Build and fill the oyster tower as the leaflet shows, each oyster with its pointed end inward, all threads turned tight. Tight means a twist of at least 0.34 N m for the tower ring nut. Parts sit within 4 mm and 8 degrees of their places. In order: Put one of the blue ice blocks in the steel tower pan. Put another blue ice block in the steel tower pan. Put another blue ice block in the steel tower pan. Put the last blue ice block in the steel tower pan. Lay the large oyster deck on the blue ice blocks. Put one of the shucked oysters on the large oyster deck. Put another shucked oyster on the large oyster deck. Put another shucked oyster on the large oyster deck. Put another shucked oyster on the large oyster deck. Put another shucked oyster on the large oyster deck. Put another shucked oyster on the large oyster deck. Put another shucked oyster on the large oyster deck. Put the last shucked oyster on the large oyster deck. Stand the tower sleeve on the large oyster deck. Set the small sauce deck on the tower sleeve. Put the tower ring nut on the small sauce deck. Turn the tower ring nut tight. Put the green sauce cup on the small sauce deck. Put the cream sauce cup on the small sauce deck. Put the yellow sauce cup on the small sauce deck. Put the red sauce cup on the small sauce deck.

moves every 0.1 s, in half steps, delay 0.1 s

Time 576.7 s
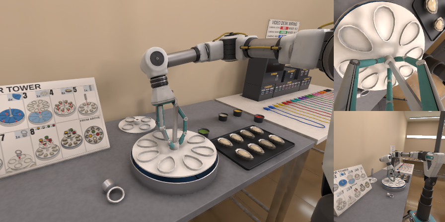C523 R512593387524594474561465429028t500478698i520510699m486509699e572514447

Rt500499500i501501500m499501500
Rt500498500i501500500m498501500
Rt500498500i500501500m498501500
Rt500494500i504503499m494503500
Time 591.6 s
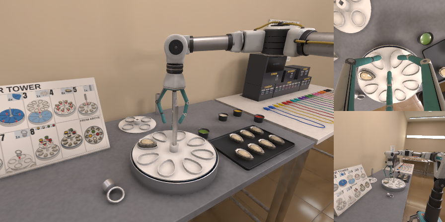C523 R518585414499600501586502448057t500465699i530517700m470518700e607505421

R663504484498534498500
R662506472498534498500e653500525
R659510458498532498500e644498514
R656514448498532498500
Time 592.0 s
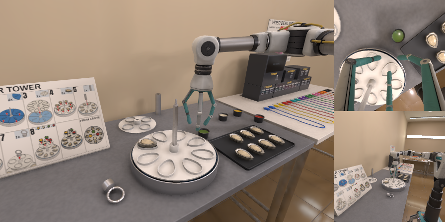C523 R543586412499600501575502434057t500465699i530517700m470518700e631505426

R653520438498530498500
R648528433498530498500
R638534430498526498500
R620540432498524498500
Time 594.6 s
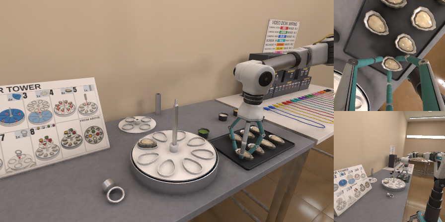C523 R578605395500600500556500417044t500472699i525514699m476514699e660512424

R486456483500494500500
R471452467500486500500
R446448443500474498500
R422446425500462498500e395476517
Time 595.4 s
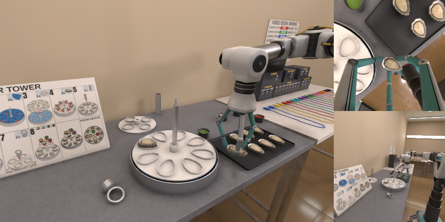C523 R560591379501600500579499438044t500472699i525514699m476514699e633507426

R381452419500440502500
R376452426500438502500
R373454432500438500500e363476461
R367458441500438500500
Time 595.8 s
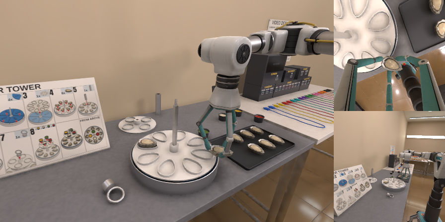C523 R541584368500600500594499467044t500472699i525514699m476514699e610504421

R362462451500438500500i491496498
R360466464500436502500
R357470478498438502500
R355476494498438502500
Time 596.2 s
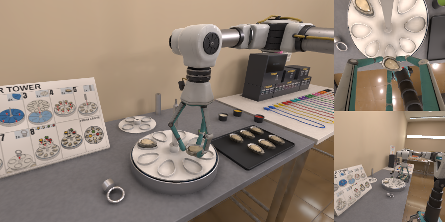C523 R520579361501600500600499500044t500472699i525515699m475514699e591501413

R357486514500442502500
R363500534500444502500
R376518551500450502500
R397534559500454504500
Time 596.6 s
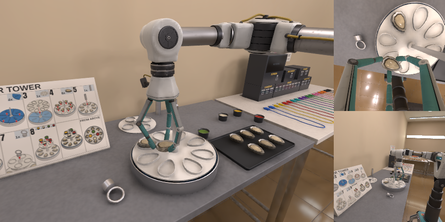C523 R498578365502600499596499529044t500472699i525515699m475514699e578503404

R427544552500464504500
R456544539502474504500
R478534522502484502500
R491520509i491496498m510496498
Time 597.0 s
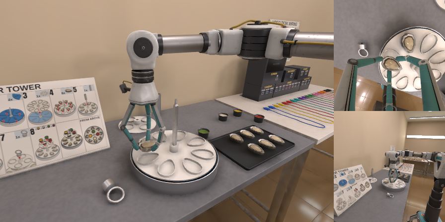C523 R489585372501600499589500545044t500472699i525515699m475514699e573507400

R496510502
hold
hold
hold
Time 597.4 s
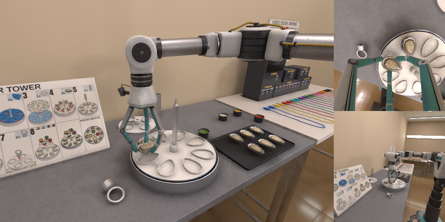C523 R488586373500600500589500546044t500472699i525515699m476515699e573508400

hold
R502508498
R504518500502502502500
R504530500
R502536500
R502534498
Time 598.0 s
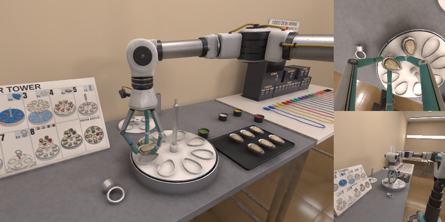C523 R488589373500600500589500545044t500472699i525515699m476515699e573510400

R500530496t500504499i493497498m507496498
Rt500501500i498499500m502499500
Rt500499500i501500500m499500500
R500502498t500499500i501501500m499501500
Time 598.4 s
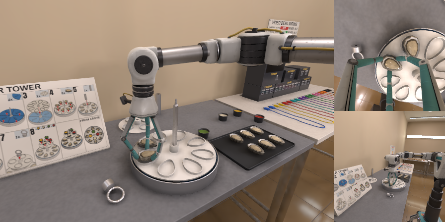C523 R488594373500600500589500545045t500472699i525515699m475515700e573512400

Rt500498500i501501500m499501500
Rt500498500i502501500m498501500
Rt500497500i503501500m498501500
Ri502501500m497502500
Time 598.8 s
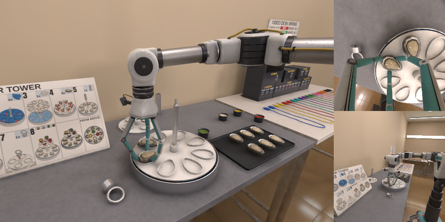C523 R488594373500600500589500545050t500469699i527516699m473516700e573512400

Rt500498500m498501500
Ri501501500
Rm499500500
Rt500499501i501500500
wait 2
R502484498t500499500i501501500m499500500
R504470496
R516460482500498500500
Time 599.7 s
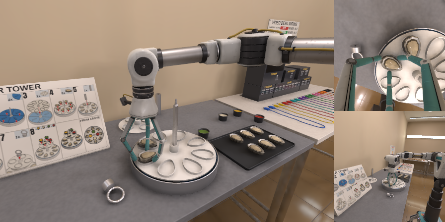C523 R488593373500600501589500545057t500465700i530517699m470517700e573511400

R537462466500496500500
R567466447500494500500
R596470436500490500500
R622476434500488500500
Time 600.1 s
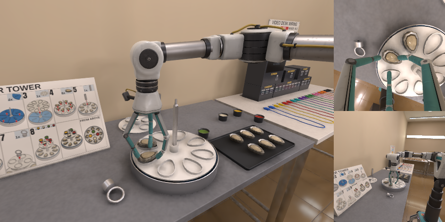C523 R494588369499600501588500547057t500465700i530518699m470517700e578508404

R643480441500486498500
R655484458498486498500e590484557
R661488480498484498500
R663492506498484498500
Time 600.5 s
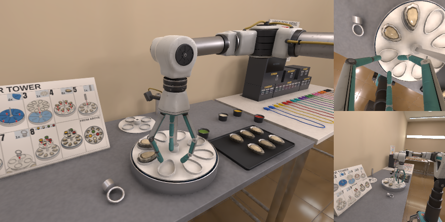C523 R516585361499600501585501553057t500465700i530518699m470517700e591505413

R662496528500482496500
R654498551500482496500
R646502570500482496500
R636504589500482498500
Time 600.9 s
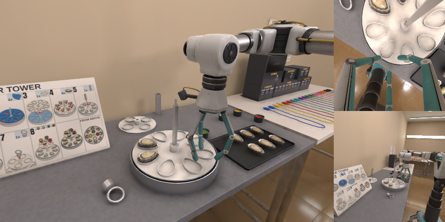C523 R540584366499600500579501561057t500465700i530518699m470517700e612505422

R627506602500482498500e680506528
R618508613500482498500e678506514
R608510620500482498500e675506503
R599514627500482498500e664510492
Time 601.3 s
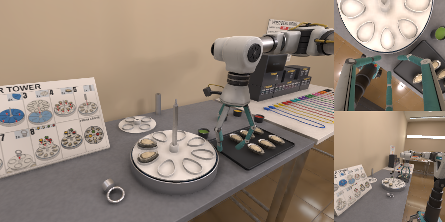C523 R559586382499600500573501568057t500465700i530518699m470517700e640506426

R590516634500482498500e649512483
R582522638500484498500e635514478
R576526641500484498500e612516475
R568534634502486498500e592516477
